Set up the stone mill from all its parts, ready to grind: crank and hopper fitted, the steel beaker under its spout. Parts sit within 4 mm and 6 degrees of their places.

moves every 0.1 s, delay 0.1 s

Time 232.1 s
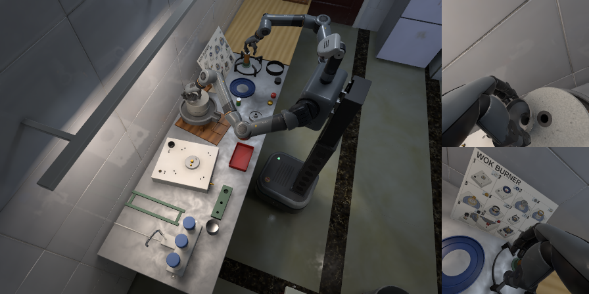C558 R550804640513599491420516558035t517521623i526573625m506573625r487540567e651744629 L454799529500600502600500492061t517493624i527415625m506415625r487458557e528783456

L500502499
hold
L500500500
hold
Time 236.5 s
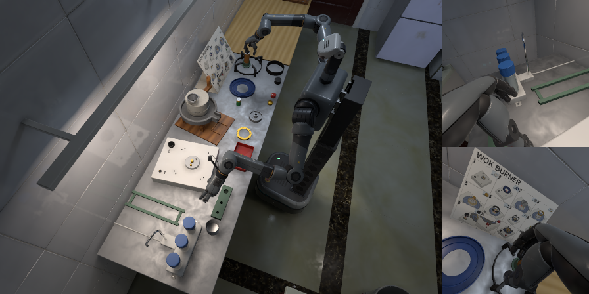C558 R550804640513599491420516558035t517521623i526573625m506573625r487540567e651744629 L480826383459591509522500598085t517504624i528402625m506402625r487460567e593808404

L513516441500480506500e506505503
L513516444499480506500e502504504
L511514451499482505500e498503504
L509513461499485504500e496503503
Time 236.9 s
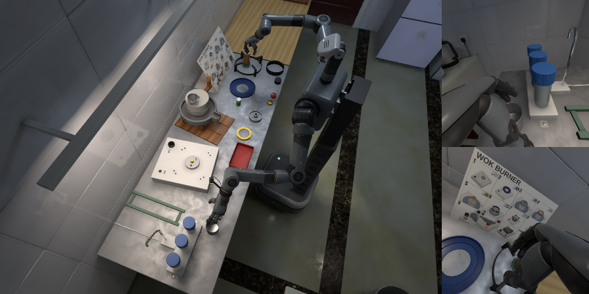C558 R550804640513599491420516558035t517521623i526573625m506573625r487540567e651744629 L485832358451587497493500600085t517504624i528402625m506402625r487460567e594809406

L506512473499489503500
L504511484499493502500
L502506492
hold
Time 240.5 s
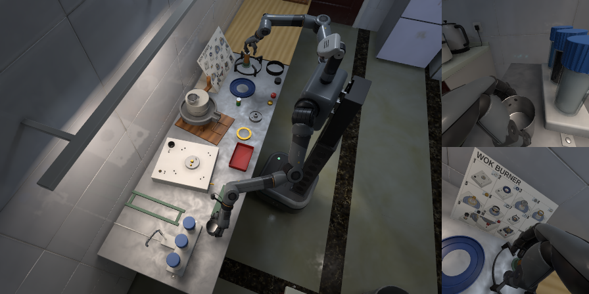C558 R549804640513599491420516558035t517521623i526573625m506573625r487540567e651744629 L487849349448585490482501598063t517493624i527414625m506413625r487460560e593813410

L499461518500502500500
L499458532500504500500e508497496
L500463546500506500500e509499498
L499471555500507500500t500488500i500505500r500499499e507503502
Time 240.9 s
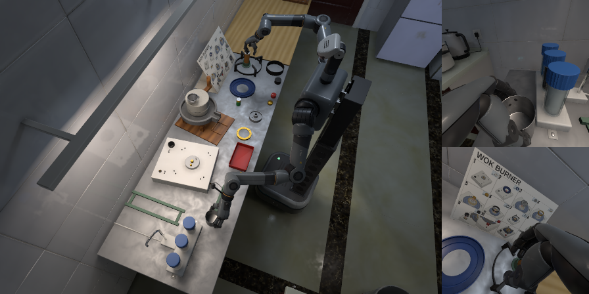C558 R550804640513599491420516558035t517521623i526573625m506573625r487540567e651744629 L487833363447585493488501599063t517493624i527414625m506413625r487459557e596812408

L500478559500508500500e505505505
L500482561500509499500e503506506
L501485563501509499500e501506506
L502489564501509500500e500506507
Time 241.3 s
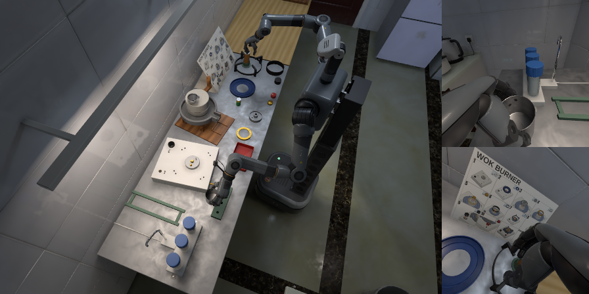C558 R550804640513599491420516558035t517521623i526573625m506573625r487540567e651744629 L487824389447585499500501600063t516493624i527414625m506413625r486458556e598815411

L503492564500510500500e499505507
L504494564500511500500e497505507
L504496564501511500500e495506507
L505498564501511500500e493506508
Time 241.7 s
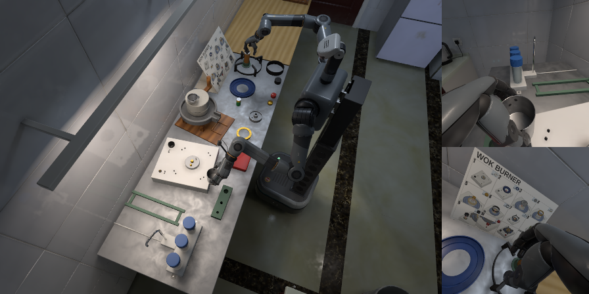C558 R550804640513599491420516558035t517521623i526573625m506573625r487540567e651744629 L488822418447585507515501599063t516493624i527414625m506413625r486458556e597817414

L506500564501511499500e491505509
L507501564501512499500e490505510
L508503564500512500500e490505510
L510505564500512500500e489506510
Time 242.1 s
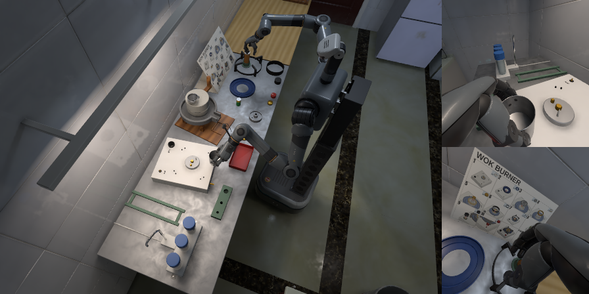C558 R550804640513599491420516558035t517521623i526573625m506573625r487540567e651744629 L491822446450585516532501595063t516493624i527414625m506413625r486458556e593820418

L511507563501513500500e489506511
L512509562501514500500e489506512
L513511562501514500500e490506514
L515513561501514499500e491506514
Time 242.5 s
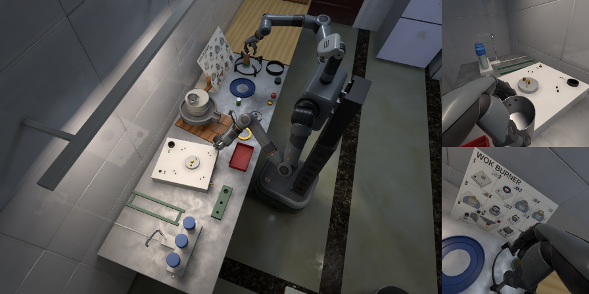C558 R550804640513599491420516558035t517521623i526573625m506573625r487540567e651744629 L496826473453585525549501587063t516493624i527414625m506413625r486458556e588822423

L516517559501515499500e493505513
L518520556500515500500e496505512
L519524553501515500500e498505510
L517527546501514500500e500504507
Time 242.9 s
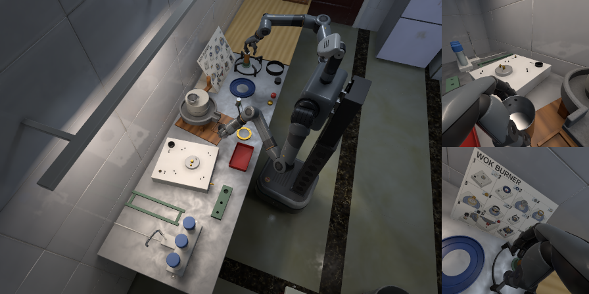C558 R550804640513599491420516558035t517521623i526573625m506573625r487540567e651744629 L504835498461585535567501574063t516493624i527414625m506413625r486458556e585825429

L514527535501512500500e501502504
L509525524501508500500e501501502
L503521514500505500500
L499514506
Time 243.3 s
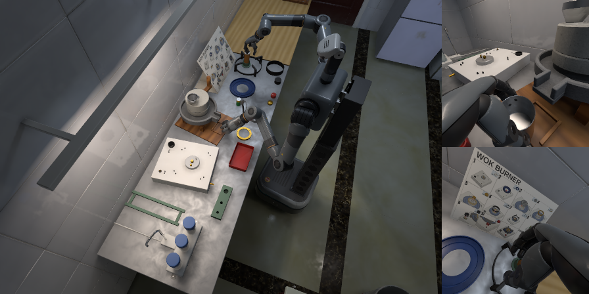C558 R550804640513599491420516558035t517521623i526573625m506573625r487540567e651744629 L508846510465585539576501565063t516493624i527414625m506413625r486458556e585825430

L499506502
hold
hold
L496502502501500499500
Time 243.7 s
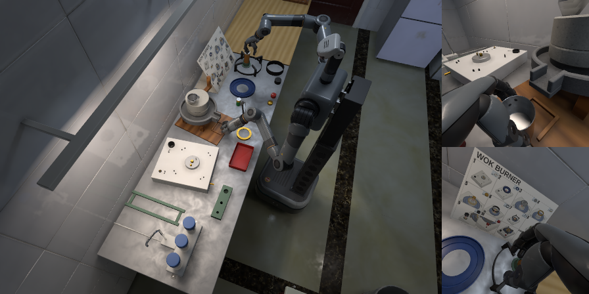C558 R550804640513599491420516558035t517521623i526573625m506573625r487540567e651744629 L508847511465585540576501565063t516493624i527414625m506413625r486458556e585826431

L491505504501500498500
L490505506501500498500
L490504506
L489502506500500499500
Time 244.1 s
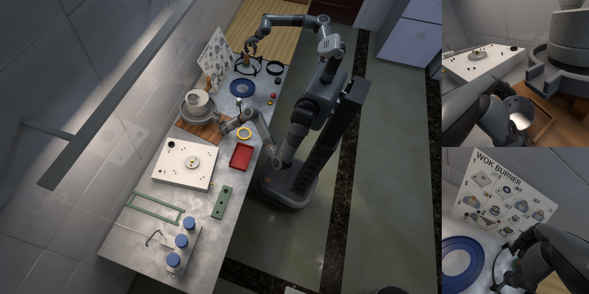C558 R549804640513599491420516558035t517521623i526573625m506573625r487540567e651744629 L504850513467585541576498565063t516493624i527414625m506413625r486458556e583826434

L489500506
L489499506
L489500506
L491502506t502488500
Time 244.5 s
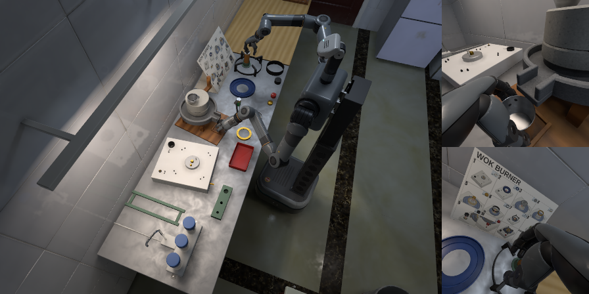C558 R550804640513599491420516558035t517521623i526573625m506573625r487540567e651744629 L498850515468586541576498565063t516493624i527414625m506413625r486458556e579827437

L492502505e492498503
hold
L499501500
hold
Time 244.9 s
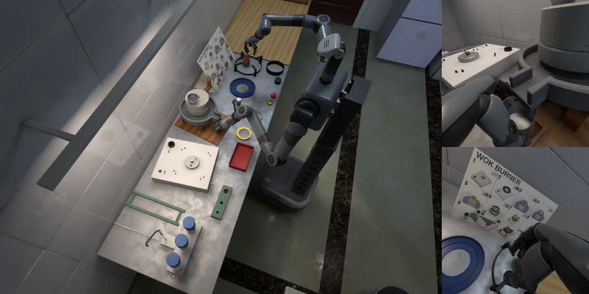C558 R550804640513599491420516558035t517521623i526573625m506573625r487540567e651744629 L496851517468586541576498565063t517493624i527414625m506414624r486458556e577826438

L500500500
Lt500491500i500504500m500505500
L500500500t500497500i500501500m500502500
Lt500501500i500499500m500499500
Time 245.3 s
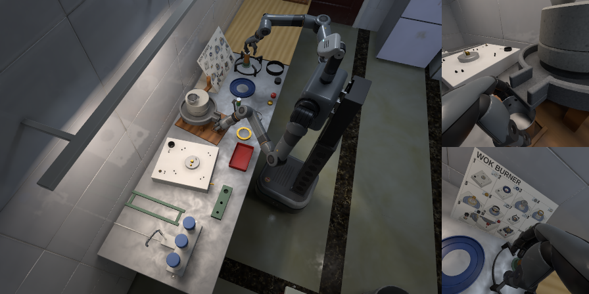C558 R550804640513599491420516558035t517521623i526573625m506573625r487540567e651744629 L496851517468586541576498565064t517494624i527414625m506413625r486458556e577826438

L501499499t500501500i500499500m500499500
Lt500502500i500498500m500498500
L500499500t500502500i500497500m500497500
Lt500506500i501494500m500493500r500501502
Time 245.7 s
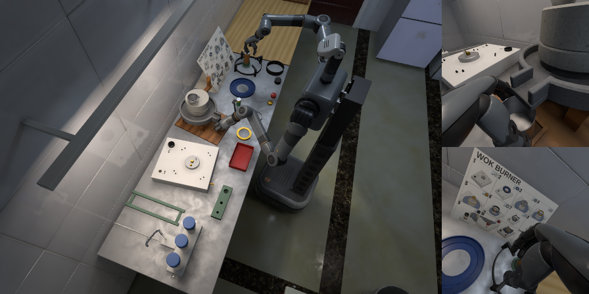C558 R550804640513599491420516558035t517521623i526573625m506573625r487540567e651744629 L496850517468586541576498565068t517496624i527412625m506411625r486458556e577826438

Lt500506500i501493500m500493500r500501505
Lr500500506
L500498499r500501506
L503490496r500501505
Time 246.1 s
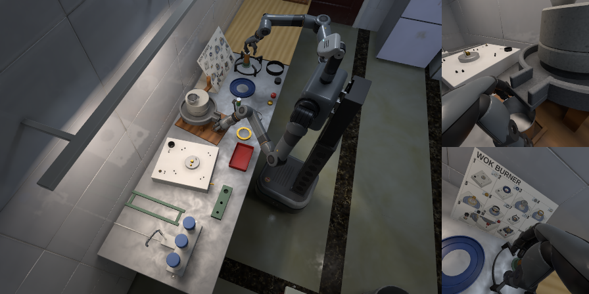C558 R550804640513599491420516558035t517521623i526573625m506573625r487540567e651744629 L496850517468586541576498565081t517502624i528405625m506405625r487458562e577826438

L506480492r500501504
L507471490
L507466487
L503473476499501498500r500500501e501495485
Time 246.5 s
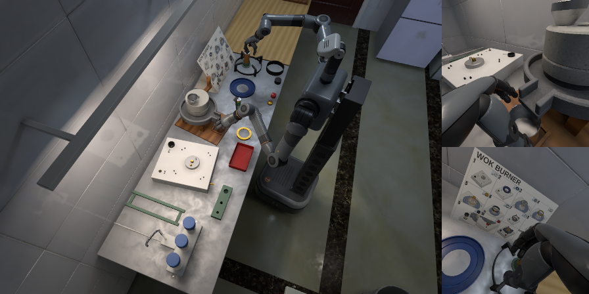C558 R550804640513599491420516558035t517521623i526573625m506573625r487540567e651744629 L499838512468585541576498565081t517502624i528405625m506404625r487459566e578826436

L498483464499501496500e504492476
L494487455499500494500e506491474
L491486451498501492500e505490476
L489480460497501492500e495491486
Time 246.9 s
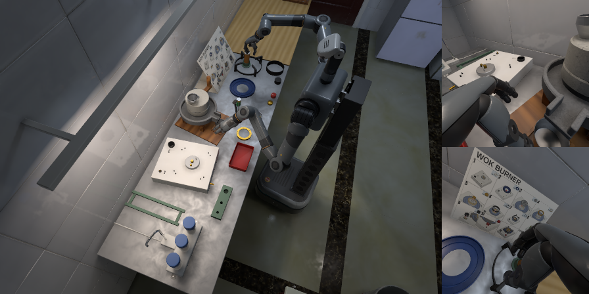C558 R550804640513599491420516558035t517521623i526573625m506573625r487540567e651744629 L498831494476589540577492564081t517502624i528405625m506404625r487460567e581822425

L488475474498501492500e485493498
L490477489498501494500
L492483498498500496500
L496491501
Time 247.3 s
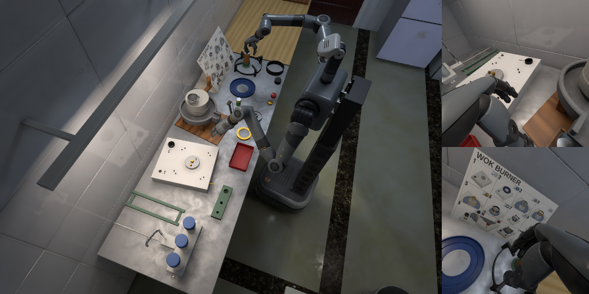C558 R550804640513599491420516558035t517521623i526573625m506573625r487540567e651744629 L494822487485591538577487563081t517502624i528405625m506404625r487460567e574820426

hold
hold
hold
hold
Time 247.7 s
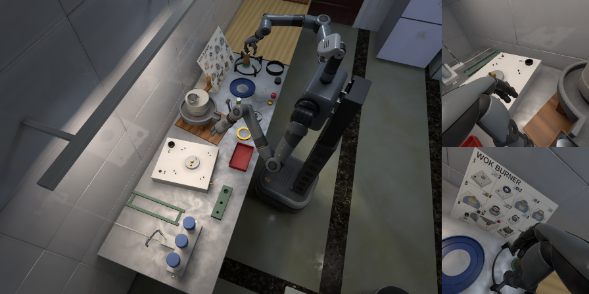C558 R550804640513599491420516558035t517521623i526573625m506573625r487540567e651744629 L494821487485592537576487563081t517502624i528405625m506404625r487460567e573820427

hold
hold
hold
hold
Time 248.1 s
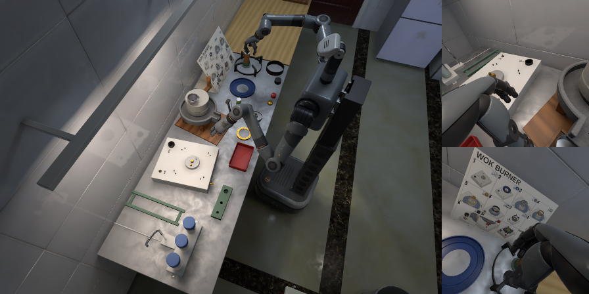C558 R550804640513599491420516558035t517521623i526573625m506573625r487540567e651744629 L494822487485592537576487563081t517502624i528405625m506404625r487460567e573820427

hold
hold
hold
L500499500
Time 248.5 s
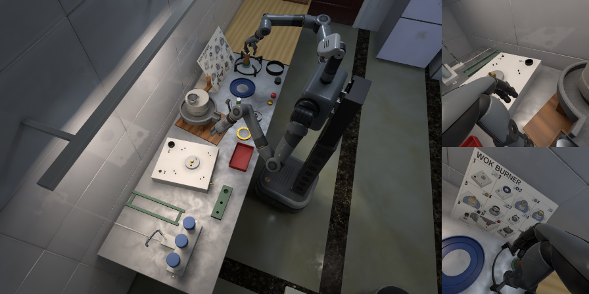C558 R550804640513599491420516558035t517521623i526573625m506573625r487540567e651744629 L494822487485592537576487563081t517502624i528405625m506404625r487460567e573820427

hold
hold
hold
hold
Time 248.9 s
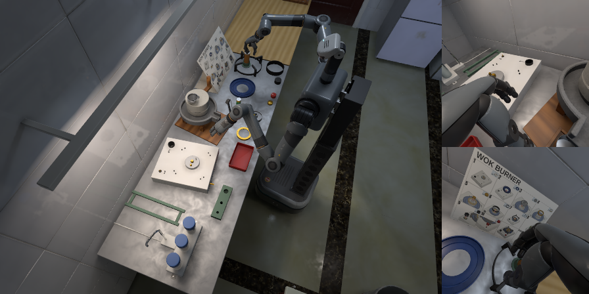C558 R550804640513599491420516558035t517521623i526573625m506573625r487540567e651744629 L494821487485592537576487563081t517502624i528405625m506404625r487460567e573820427

done
